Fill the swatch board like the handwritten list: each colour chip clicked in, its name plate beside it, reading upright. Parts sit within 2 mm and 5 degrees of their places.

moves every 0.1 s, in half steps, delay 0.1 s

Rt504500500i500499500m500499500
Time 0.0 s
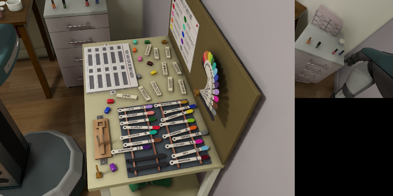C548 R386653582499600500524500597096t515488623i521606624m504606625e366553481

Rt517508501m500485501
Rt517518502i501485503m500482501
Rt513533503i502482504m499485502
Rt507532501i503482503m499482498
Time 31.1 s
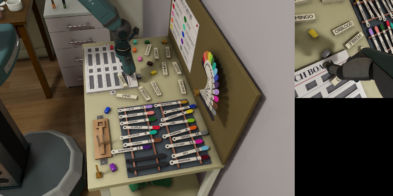C548 R475693463467580550544560433000t563542615i522563626m505540564e420567442

R467506477500536500500
R474508482500528500500
R486506489500516500500
hold
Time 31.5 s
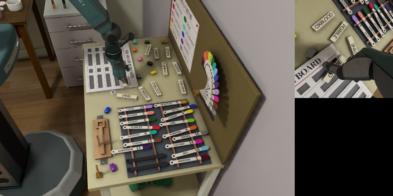C548 R469694458482580557525560424000t563542615i522563626m505540564e417563440

R500500500500502500500
R500500500
hold
Ri500493500
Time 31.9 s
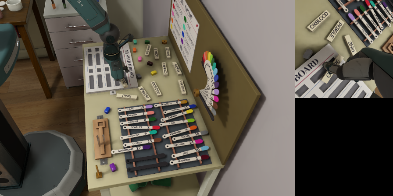C548 R469694458483580558524560424000t563542615i522563626m505540564e417563440

Ri499484494
Ri499485494
hold
Ri500497498
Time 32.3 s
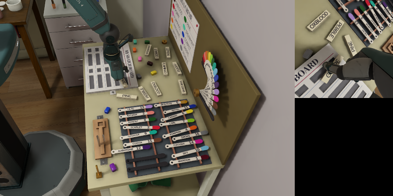C548 R469694458483580558524560424000t563542615i521547621m505540564e417563440

hold
hold
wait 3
R500518500t501498500
R499536502
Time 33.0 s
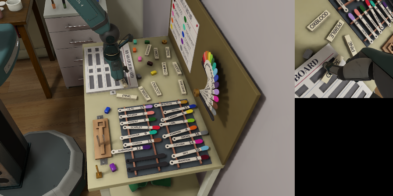C548 R469695458483580558524560424000t563542615i521545619m505540564e417564440

R499540502
R500532500
R500522497
R498516499
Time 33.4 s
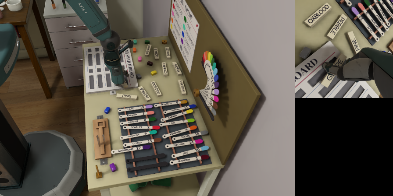C548 R469703458482580558523560424000t564541615i521545619m505540564e421569441

R500508500
hold
hold
R500500500t491508501
Rt491510500
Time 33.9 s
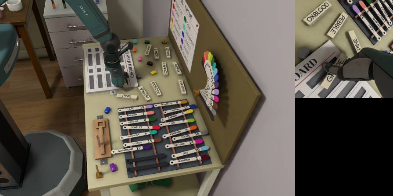C548 R469704458483580558524560424000t564541615i521545619m505540564e421569441

Rt491510500
Rt492507500
Rt492505500
Rt492505500i499499500
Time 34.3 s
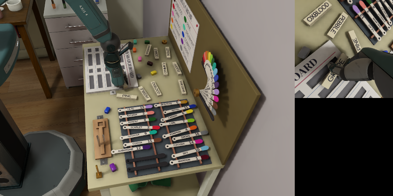C548 R469704458483580558524560424000t554550616i521546619m505540564e421569441

Ri499497499
Rt493504501
Rt493504501i500498500
Rt493503501
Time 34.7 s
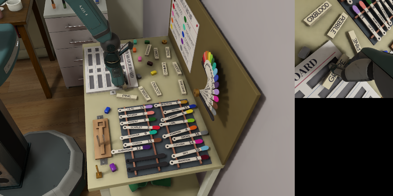C548 R469703458483580558524560424000t551551616i520545619m505540564e421569441

Rt493501502
hold
R500500500
R500494500
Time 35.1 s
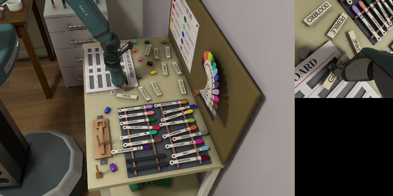C548 R469703457483580558524560424000t550550617i520544620m505540564e421569441

R497486500
R486478502500506500500
R472478503500516500500
R445486505500524500500
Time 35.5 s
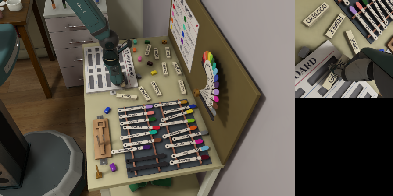C548 R466700458486580558520560423000t550550617i520544620m505540564e418565441

R424494506499526502500
R414498506499518502500
R417500506500510500500
R436504503
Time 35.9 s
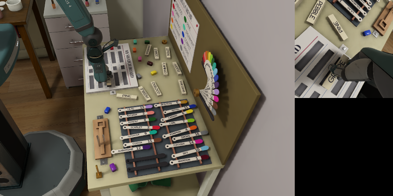C548 R449699459494580560509560421000t550550617i520544620m505540564e412559443

R459508501
R480512500
R494514501
R500510500
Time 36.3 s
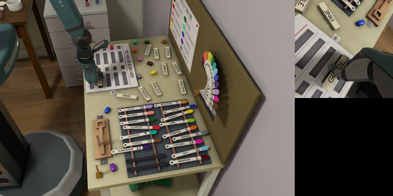C548 R444701459494580560508560421000t550550617i520544620m505540564e412559444

hold
hold
hold
R501502498500504500500
R501506498500506500500
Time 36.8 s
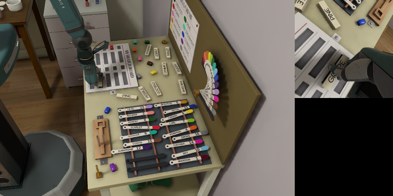C548 R444702459494580560508560421000t550550617i520544620m505540564e412559444

R501508498
R500508500500502500500
R500508500
R502506501
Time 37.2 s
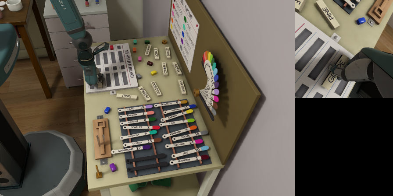C548 R444704459496580560506560420000t550550617i520543620m505540564e414561444

R502504501
R503504502
hold
R503502505t492502501
R502502504t492501501
